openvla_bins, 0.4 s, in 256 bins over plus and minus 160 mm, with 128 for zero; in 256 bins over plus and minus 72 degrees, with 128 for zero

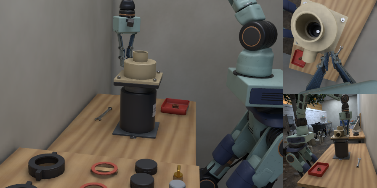R -65 -132 1520, -4 96 28, -89 9 -45, 12. Camera 571, 4 -96 -28

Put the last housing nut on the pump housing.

128 136 131 128 128 128 0
